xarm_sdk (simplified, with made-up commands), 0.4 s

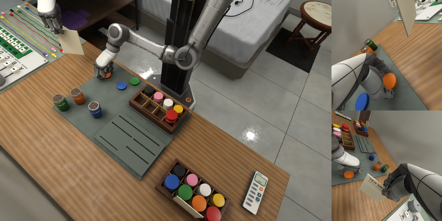R 523 -307 222, 1 0 -100, 77 64 1, 0, tips 18 46 133, 25 60 134, 7 58 132, -11 43 71. L 474 -125 26, 0 0 -100, -100 9 0, 47, tips 13 -17 134, 26 -80 135, 7 -79 136, -11 -43 71. Base. Camera 858 465 770, -47 -24 -85, -59 80 10
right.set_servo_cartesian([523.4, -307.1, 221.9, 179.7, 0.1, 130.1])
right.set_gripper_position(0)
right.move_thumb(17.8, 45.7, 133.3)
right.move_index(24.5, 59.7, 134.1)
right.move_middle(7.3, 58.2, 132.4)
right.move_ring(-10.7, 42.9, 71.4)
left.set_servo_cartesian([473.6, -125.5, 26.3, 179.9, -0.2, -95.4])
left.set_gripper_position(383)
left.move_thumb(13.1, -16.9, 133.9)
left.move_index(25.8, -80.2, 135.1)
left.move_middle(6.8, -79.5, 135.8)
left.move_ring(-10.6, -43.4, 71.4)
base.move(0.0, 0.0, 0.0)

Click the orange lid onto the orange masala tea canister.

right.set_servo_cartesian([523.4, -307.2, 222.0, 179.7, 0.1, 130.1])
right.move_thumb(22.0, 65.9, 124.5)
right.move_index(22.9, 49.8, 130.0)
right.move_middle(6.1, 49.2, 127.6)
right.move_ring(-10.6, 42.9, 71.5)
left.set_servo_cartesian([473.9, -125.2, 40.0, 179.8, -0.3, -95.3])
left.set_gripper_position(233)
left.move_thumb(15.4, -41.7, 128.9)
left.move_index(24.8, -67.2, 132.5)
left.move_middle(6.9, -68.9, 132.1)
left.move_ring(-10.6, -43.5, 66.1)
